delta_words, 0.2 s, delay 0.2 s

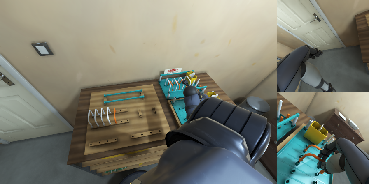R 410 631 441, 16 99 4, 97 -17 19, 5, tips 14 37 125, 23 57 125, 6 57 126, -10 39 63, -21 39 56. L -464 329 -31, 0 100 0, 66 0 -75, 96, tips 15 12 123, 21 -106 124, 4 -106 125, -13 -107 122, -28 -104 102. Base. Head -41 49. Camera 758, 0 75 66, 100 0 0

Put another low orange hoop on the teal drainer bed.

R left 1 down 2 tipnear 1 tipright 1 close 5t501504499i500498499m500498499r500501500l500500500 L right 0 B500500500
